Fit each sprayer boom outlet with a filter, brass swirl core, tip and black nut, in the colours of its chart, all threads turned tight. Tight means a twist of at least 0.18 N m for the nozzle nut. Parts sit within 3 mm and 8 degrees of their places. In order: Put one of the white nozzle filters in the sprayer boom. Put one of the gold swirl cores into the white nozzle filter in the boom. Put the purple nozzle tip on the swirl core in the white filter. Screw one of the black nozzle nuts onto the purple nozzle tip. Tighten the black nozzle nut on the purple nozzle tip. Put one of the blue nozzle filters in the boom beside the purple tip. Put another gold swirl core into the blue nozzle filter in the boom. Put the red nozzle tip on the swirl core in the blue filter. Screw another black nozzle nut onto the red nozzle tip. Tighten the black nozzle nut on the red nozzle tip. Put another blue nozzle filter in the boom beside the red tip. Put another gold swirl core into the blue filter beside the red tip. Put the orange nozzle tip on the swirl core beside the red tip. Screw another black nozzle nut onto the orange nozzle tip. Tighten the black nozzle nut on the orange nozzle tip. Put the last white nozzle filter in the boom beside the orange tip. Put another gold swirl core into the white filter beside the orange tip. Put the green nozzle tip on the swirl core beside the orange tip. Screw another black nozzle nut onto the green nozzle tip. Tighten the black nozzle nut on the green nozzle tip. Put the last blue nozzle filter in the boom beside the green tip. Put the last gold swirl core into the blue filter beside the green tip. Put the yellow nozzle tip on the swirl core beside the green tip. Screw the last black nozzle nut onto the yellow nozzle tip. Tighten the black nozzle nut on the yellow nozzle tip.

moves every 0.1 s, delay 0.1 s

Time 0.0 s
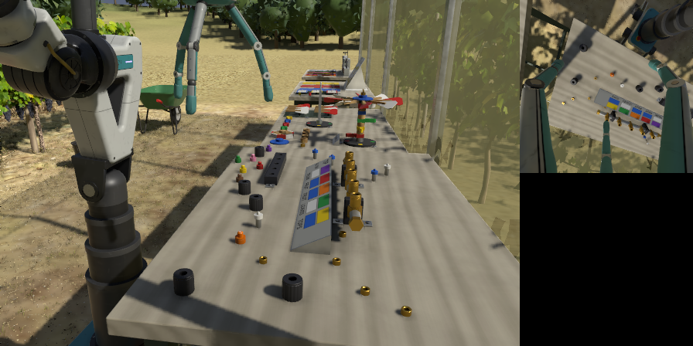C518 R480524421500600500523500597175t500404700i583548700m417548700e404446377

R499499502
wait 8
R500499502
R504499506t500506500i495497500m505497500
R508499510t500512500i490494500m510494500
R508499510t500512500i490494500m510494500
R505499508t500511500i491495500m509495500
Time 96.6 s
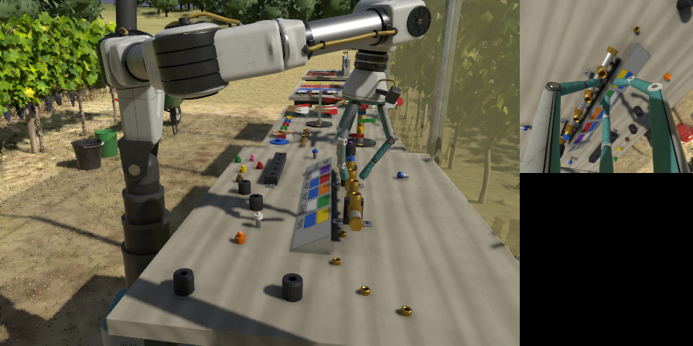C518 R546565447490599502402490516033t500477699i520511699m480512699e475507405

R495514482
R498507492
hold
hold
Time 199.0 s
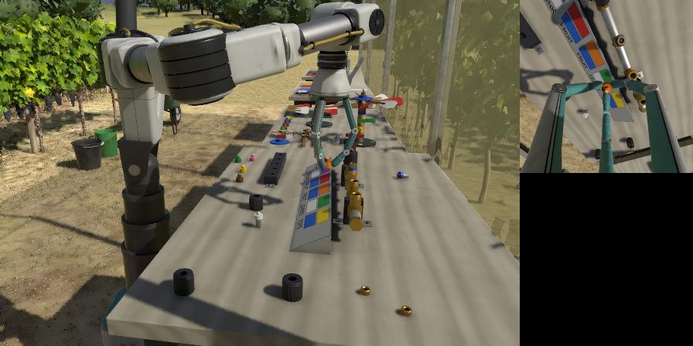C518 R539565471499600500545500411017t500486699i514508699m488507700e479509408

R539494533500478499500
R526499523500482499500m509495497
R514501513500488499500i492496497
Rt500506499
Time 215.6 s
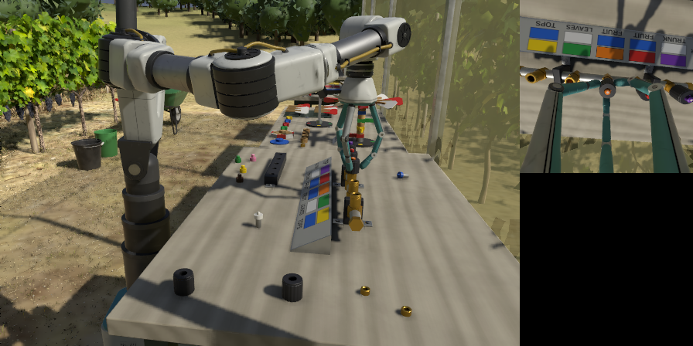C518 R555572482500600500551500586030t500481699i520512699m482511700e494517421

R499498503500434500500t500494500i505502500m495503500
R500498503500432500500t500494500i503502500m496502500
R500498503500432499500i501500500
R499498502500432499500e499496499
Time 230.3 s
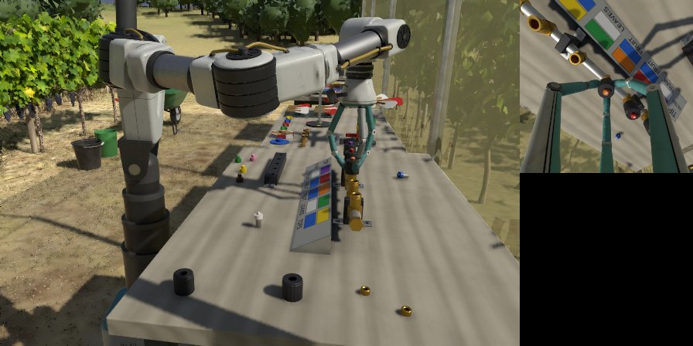C518 R555572483500600500503500600025t500480698i516509699m484510699e494517421

R499498500500549499500
R499498500500528500500
hold
hold
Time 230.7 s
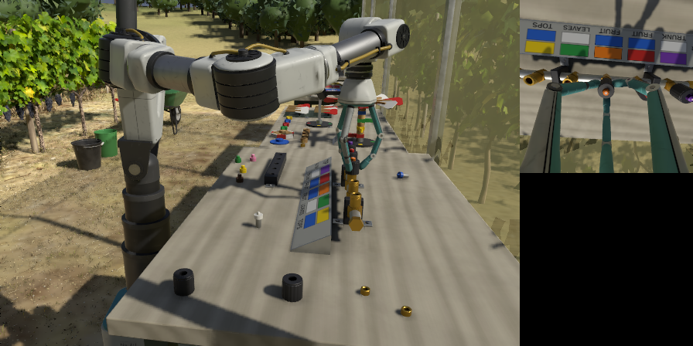C518 R555572483501600500557500582025t500480698i516509699m484510699e494518421

hold
hold
R499498501500499500500t500511497i485491495m514489495
R499498500500497500500t500501500i500500501m500500501
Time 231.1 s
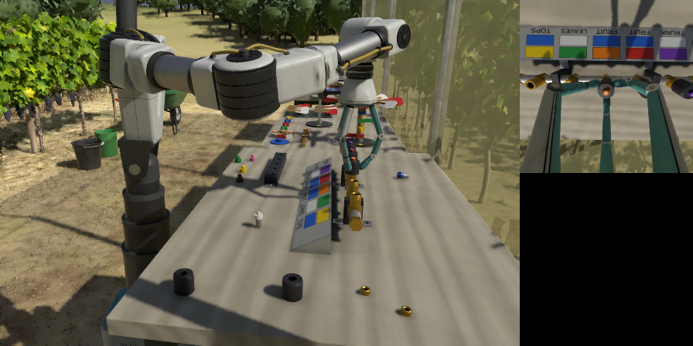C518 R555572483500600500562500578025t500480698i516509699m484510699e494518421

R499498500500494500500t500499500i501500500m499500500
R499499501500487500500t500498500i501501500m499501500
R499499501500470500500t500498500i501500499m499501499
R499499501499451500500t500497499i502500499m498501499
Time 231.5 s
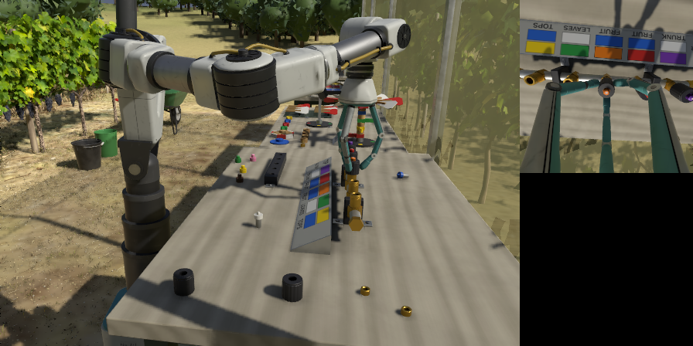C518 R555572483500600500558500582030t500478698i518511700m482511699e494518421

R499499501499437500500t500497500i502500500m498501500e499496498
R499499501500431500500t500499500i502501500m498501500
R499499501500429500500i502502500m497501500
R499498501500428500500t500500501i502501500m497501500
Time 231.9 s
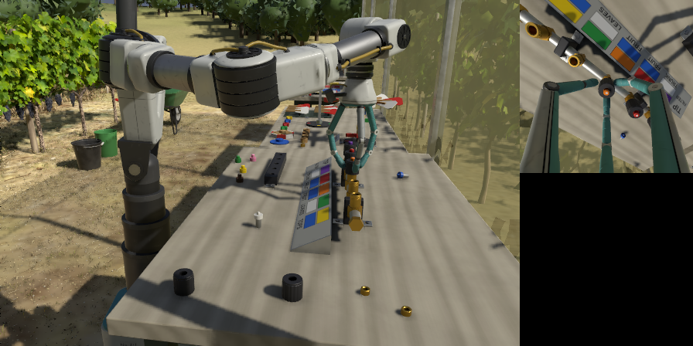C518 R555572483500600500490500600035t500475698i521512699m480512699e494517421

R498498501500428500500t500498501i502501500
R498499501500428500500m498501501
R499499501500428500500
R499499501500428500500t500499500
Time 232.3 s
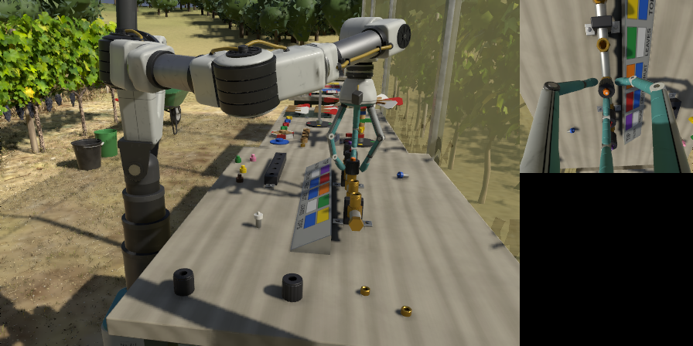C518 R555572483500600500421500562040t500474699i523513699m477514699e494517421

R499499501500428500500
R499499501500428500500e498496498
R499498501500428500500
R499498501500428499500
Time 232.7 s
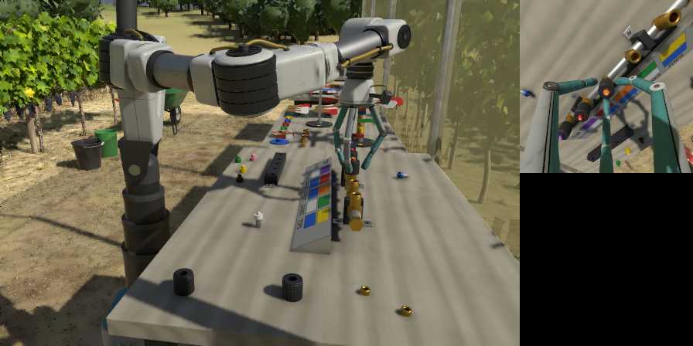C518 R555573483500600500401500486041t500473699i523513699m477514700e494516421

R499498502500428499500
R499499501500428500500
R499499501500428500500
R499499501500428500500
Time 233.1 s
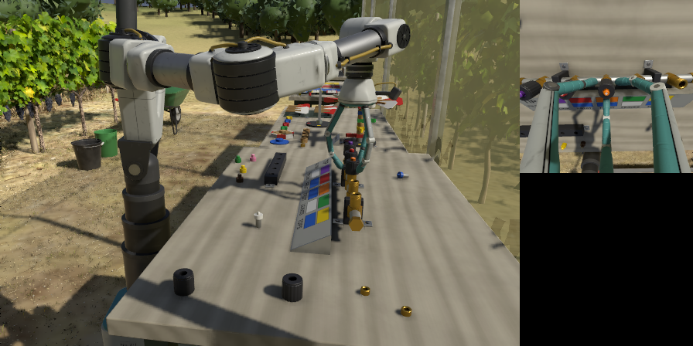C518 R555572483500600500442500418041t500473699i523513699m477514700e494515420

R498499501500428500500
R498498501500432500500
R499498501500450500500
hold
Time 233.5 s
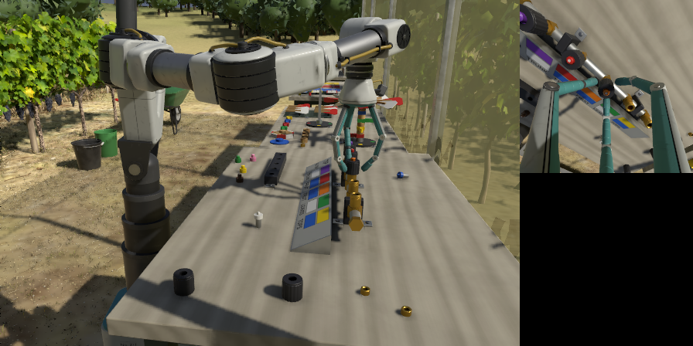C518 R555572483500600500517500401041t500473699i523513699m477514700e494515420

R499499501
hold
hold
hold
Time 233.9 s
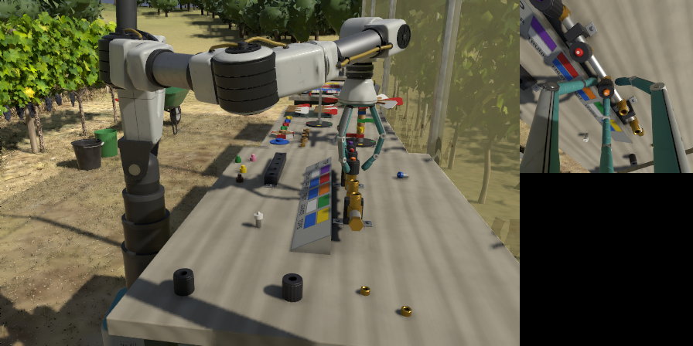C518 R555572483500600500532500405041t500473699i523513699m477514700e494515420

Rt500504500i496498500m505497500
R499498501499501500500
R499498501499503500500t500504500i496498500
R499498501500506500500t500504500i497498500m505497500
R499499501500514500500t500504500i497498500
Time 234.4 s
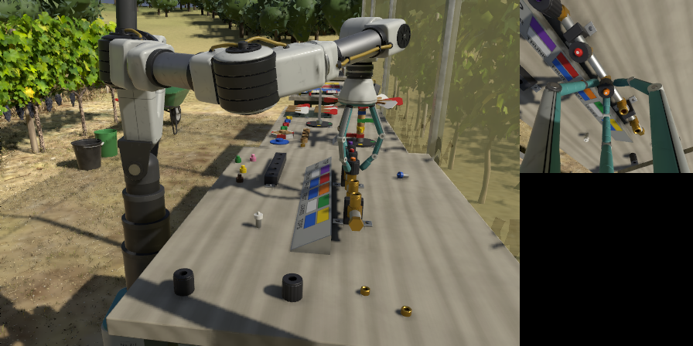C518 R555572483500600500531500405031t500478699i519511699m481511700e494515421

R499499501500525500500t500504500i496498500m501499499
R499499501500541499500t500504499i495497499m506496498e499499499
R499499501500554499500t500513496i483491494m517488493
R499499501500563499500t500517494i478488491m523485491
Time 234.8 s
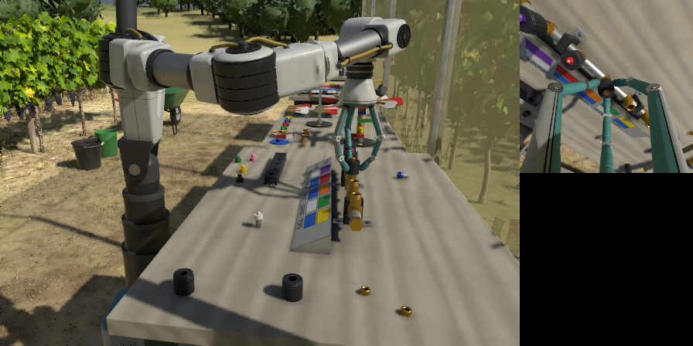C518 R555572483500600500500500400028t500480699i517510700m483511700e494515421

R499499501500567500500
R499499501500568500500
R499499501500569500500m521485491
R499499501500569500500
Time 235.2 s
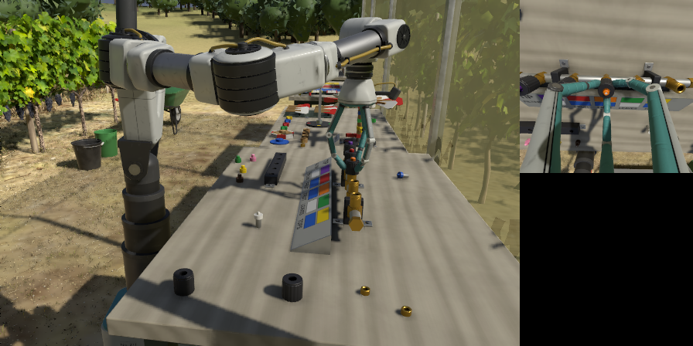C518 R555572483500600500432500426026t500481699i516510699m484511699e494516420

R499499501500567500500
R499499501500560500500e499499499
R499499501500551500500
R499498501500545500500
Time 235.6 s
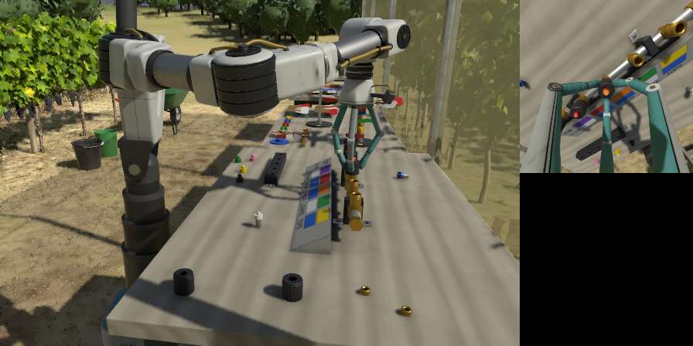C518 R555573483500600500401500490026t500481699i516510699m484511699e494516421

R499498501500542500500
R500499501499540499500
R499499501499540499500i479489492m520484492
R499499501500540500500t500517494i477488490m521482490
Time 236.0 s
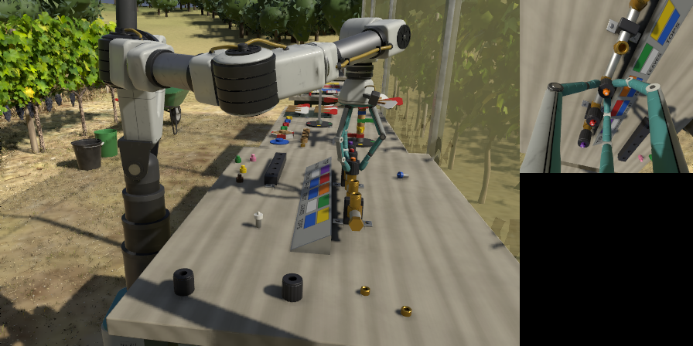C518 R555573483500600500405500531026t500481699i517509699m484511699e494516421

R499499501500540500500t500519493i474487489m523480489
R499499501500540500500t500522492i470486487m526478487
R499498501500539500500t500523491i468486486m527476486
R499499501500491500500m526476486
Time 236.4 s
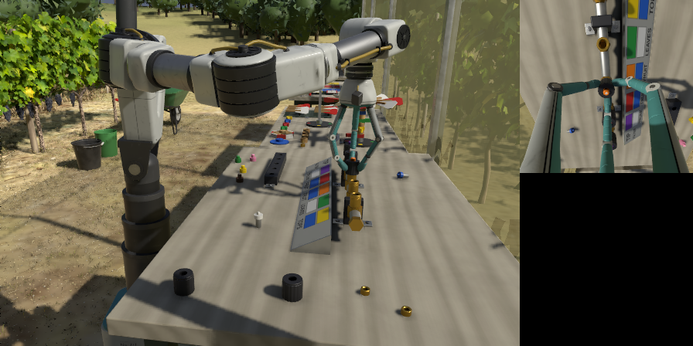C518 R555573483500600500432500573025t500481698i518508699m486512699e494517421

Rt500523492i467488486m524475487
hold
hold
Ri471484487m528478486
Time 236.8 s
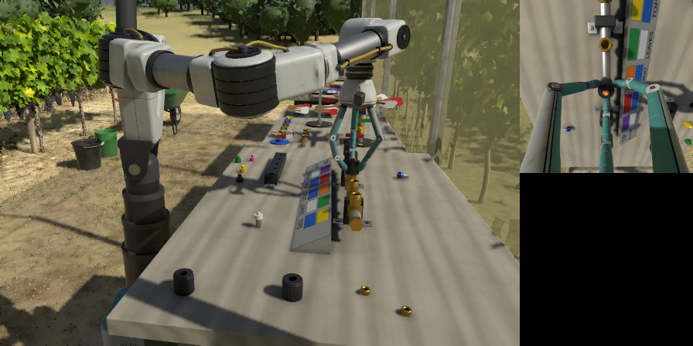C518 R555573483500600500424500565025t500481698i515510699m484510699e494517421

R499498501500502500500
R499498501500509500500
R500498501500515500500
R500498501499519499500
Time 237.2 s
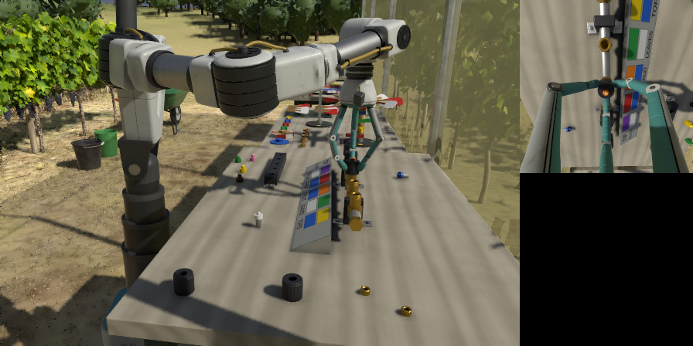C518 R555573483500600500426500567025t500481698i516510699m484510699e494517421

R500498501499521499500
R499498501499522500500
R499499501500519500500i468487486m525474486
R499499501500513500500
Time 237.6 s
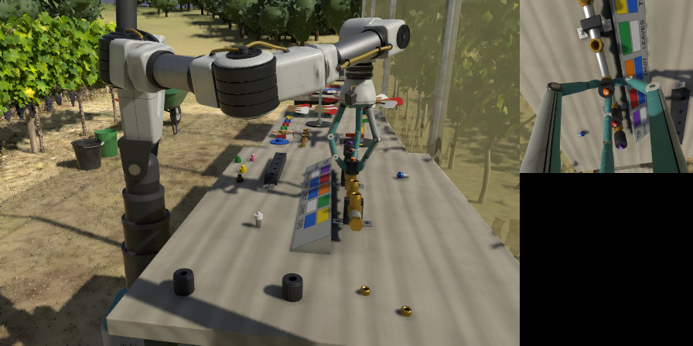C518 R555573483500600500443500582025t500481698i518507699m487512699e494517421

Ri466489486m522472486
hold
Ri465490486m521471487
hold
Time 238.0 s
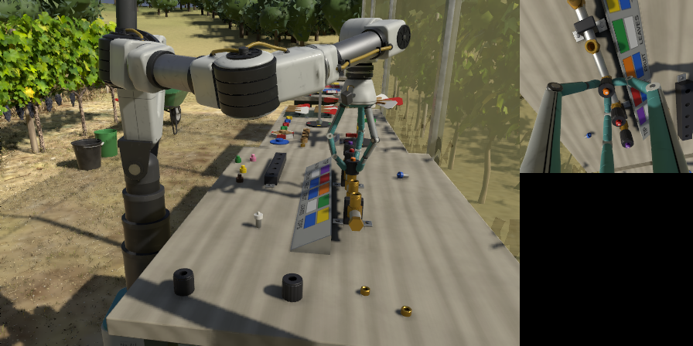C518 R555573483500600500449500586025t500481698i519507699m485509699e494517421

Rt500519494i471489489m522482490
R498498501500502500500t500508498i487496497m510492497
R499498501500503500500t500499500i501500500m501501500
Rt500499500m500501500
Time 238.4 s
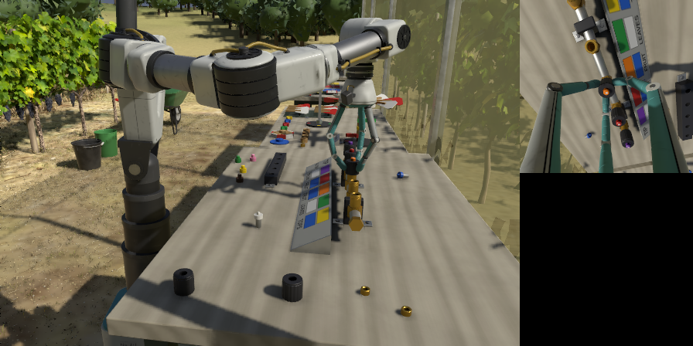C518 R555573483500600500449500586026t500480698i519508699m484508699e494517421

Rt500499500i501501500m499501500
Rt500498500i501502500m498501500
Rt500496500i503503500m496502500
Rt500493500i504505500m493504499
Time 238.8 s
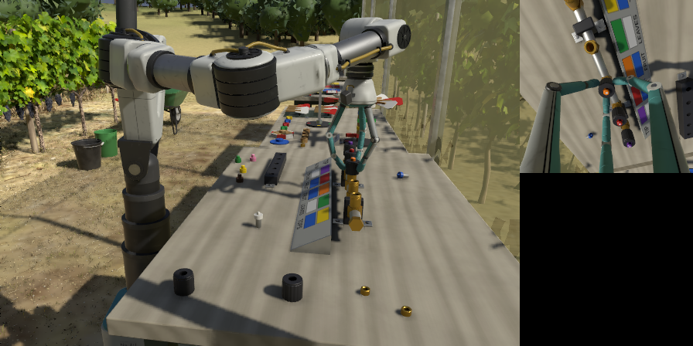C518 R555572483500600500451500587032t500477699i521509699m482511700e494517421

Rt500496501i503504500m494503500
hold
R498495501t500499500i498500500m501499500
R498486501t500507498i489495497m511494497
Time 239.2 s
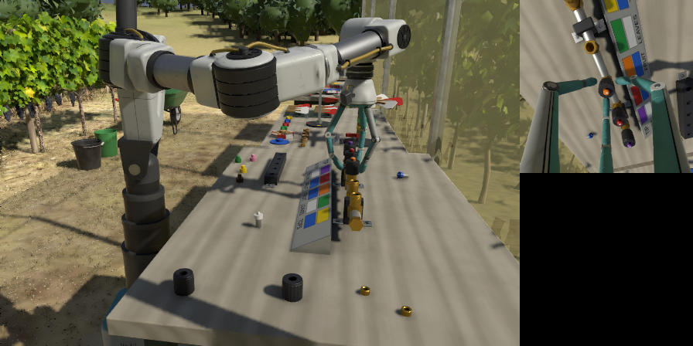C518 R555572483500600500451500587043t500472699i525513699m476514699e494517421

R498473501500499500500t500501500i498500500m502499500
R499458501t500508499i491495498m509495498e503479502
R494454498500498500500t500498502i504503502m495503502e498470498
R481463491t500498501m496502501e487475487
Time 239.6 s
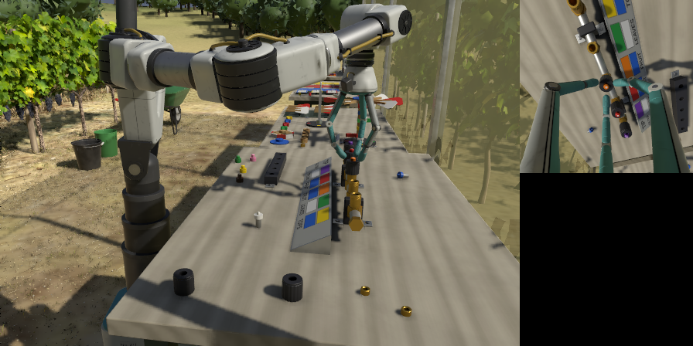C518 R555564483500600500450500587028t500478698i517510698m483510698e495514421

R467481482i506503501
R454501473500499500500i502501500m498501500
R448515469500499500500
R444523467500498500500
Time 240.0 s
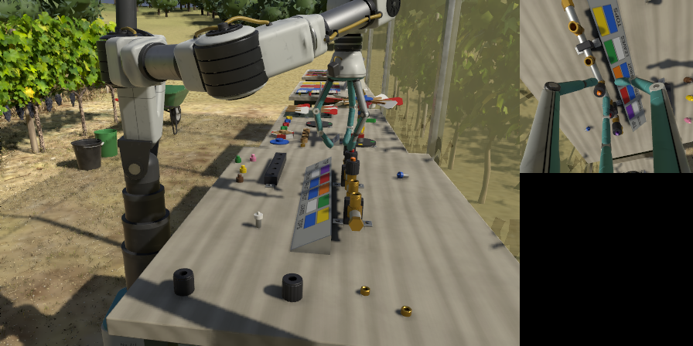C518 R545558477500600500449500586039t500474700i522513699m477513699e488508415

R443526468
R443527468
R444528468500499501500
R444528468500498501500
